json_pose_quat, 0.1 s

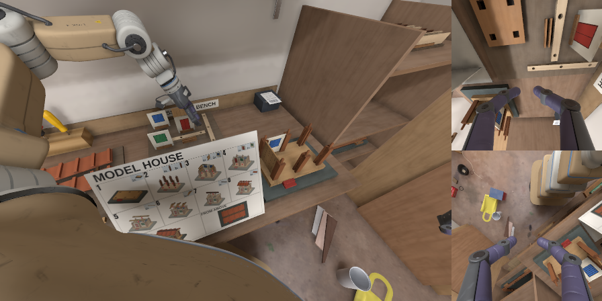R 292 -294 288, -1 0 -100, 1 100 0, 34, tips 0 -25 146, 0 26 147. L 469 332 173, 23 -31 -92, 76 65 -2, 21, tips 0 19 146, 0 -18 146. Base. Head 25 50. Camera 88 33 550, 58 27 -77, 42 -91 0
{"right": {"position": [0.292, -0.294, 0.288], "rotation": [0.004, -0.003, -1.000, -0.001], "gripper": 0.034, "thumb": [0.000, -0.025, 0.146], "index": [0.000, 0.026, 0.147]}, "left": {"position": [0.469, 0.332, 0.173], "rotation": [0.172, 0.407, 0.892, -0.092], "gripper": 0.021, "thumb": [0.000, 0.019, 0.146], "index": [0.000, -0.018, 0.146]}, "base": [0.000, 0.000, 0.000], "head": [0.435, 0.873]}

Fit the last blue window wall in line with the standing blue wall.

{"right": {"position": [0.292, -0.293, 0.288], "rotation": [0.003, -0.003, -1.000, 0.000], "thumb": [0.000, -0.026, 0.146], "index": [0.000, 0.025, 0.147]}, "left": {"position": [0.469, 0.333, 0.173], "rotation": [0.173, 0.406, 0.892, -0.092], "gripper": 0.022, "index": [0.000, -0.019, 0.146]}, "base": [-0.020, 0.034, -0.056], "head": [0.433, 0.873]}
